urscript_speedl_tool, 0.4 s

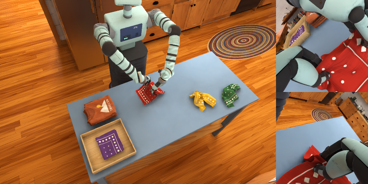R 99 1185 893, 2 100 2, 78 -3 62, 1, tips 13 34 103, 18 48 105, 4 48 105. L 163 1184 815, 1 100 0, 78 -1 63, 0, tips 14 -36 103, 18 -49 104, 4 -48 104. Base. Camera 2098, 2 82 57, 100 -3 0

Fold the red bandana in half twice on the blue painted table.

speedl(in_tool([0.000, 0.036, -0.083, -0.05, 0.00, 0.02]), a=5) # right
rq_move(255) # right
set_thumb([0.000, 0.000, 0.000]) # right
set_index([0.000, 0.000, 0.000]) # right
set_middle([0.000, 0.000, 0.000]) # right
speedl(in_tool([0.001, 0.031, -0.081, -0.04, -0.01, 0.01]), a=5) # left
rq_move(255) # left
set_thumb([0.000, 0.000, 0.000]) # left
set_index([0.000, 0.000, 0.000]) # left
set_middle([0.000, 0.000, 0.000]) # left
set_base([0.000, 0.000, 0.000])
